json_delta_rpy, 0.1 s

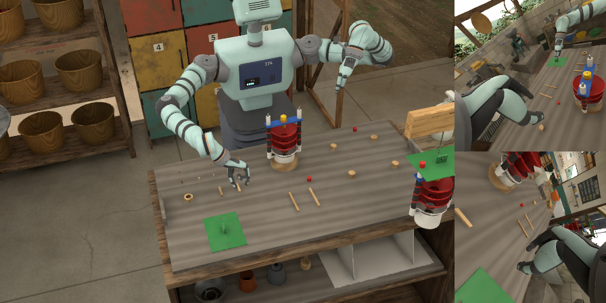R 613 -233 150, 28 1 -96, 0 100 0, 16, tips 12 20 105, 13 59 106, 5 37 62. L 455 186 362, -13 -23 -96, -85 52 0, 20, tips 12 -17 104, 13 -62 105, 6 -37 62. Base. Camera 1873 -493 1306, -78 14 -62, 24 97 -8

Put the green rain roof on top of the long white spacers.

{"right": {"position": {"x": 9.7, "y": -16.5, "z": -14.2}, "rotation": {"roll": 0.0, "pitch": -3.7, "yaw": 0.1}, "grip": 0.20}, "left": {"position": {"x": 0.0, "y": -0.4, "z": 0.0}, "grip": 0.25}}
